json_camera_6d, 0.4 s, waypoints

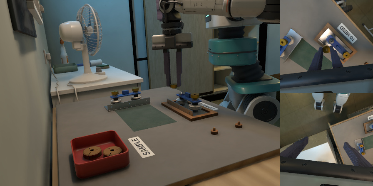R 105 -373 1121, 8 97 24, -16 25 -95, 128. L 119 -36 790, 7 97 25, 94 1 -33, 25. Base. Camera 273, -8 -97 -24
{"right": {"position": [0.105, -0.373, 1.121], "rotation": [0.984, -0.038, -0.173, -0.158, 0.251, -0.955], "gripper": 0.128}, "left": {"position": [0.119, -0.036, 0.790], "rotation": [0.322, -0.256, 0.911, 0.944, 0.012, -0.330], "gripper": 0.025}, "base": [0.000, 0.000, 0.000]}

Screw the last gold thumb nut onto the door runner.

{"right": {"position": [0.105, -0.373, 1.122], "rotation": [0.984, -0.037, -0.173, -0.158, 0.252, -0.955], "gripper": 0.128}, "left": {"position": [0.153, -0.038, 0.786], "rotation": [-0.367, -0.202, 0.908, 0.927, -0.162, 0.338], "gripper": 0.000}, "base": [0.000, 0.000, 0.000]}
